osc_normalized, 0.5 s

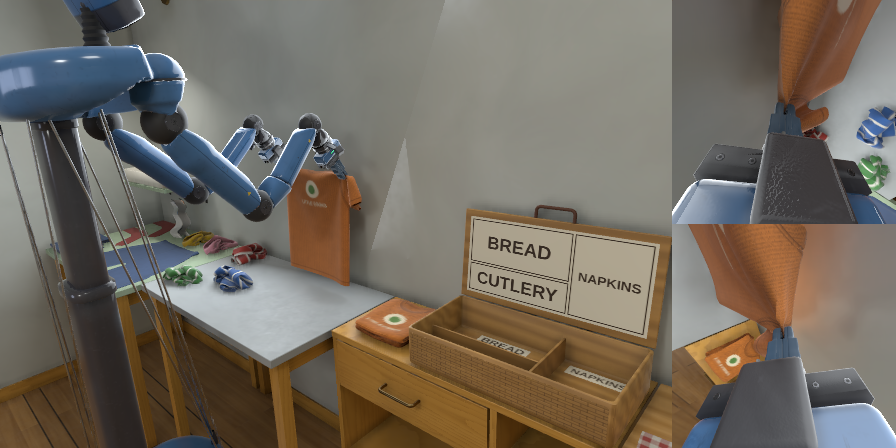R 691 -217 1263, 58 0 -82, 82 -1 58, 3. L 694 102 1264, 57 0 -82, -82 1 -57, 3. Base. Camera -470 -1396 1547, 66 70 -27, 71 -70 -7

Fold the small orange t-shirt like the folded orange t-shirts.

[0.000, 0.000, 0.000, 0.000, 0.000, 0.000, 0.96, -0.002, 0.002, -0.002, 0.000, 0.000, 0.000, 0.97, 0.000, 0.000, 0.000]
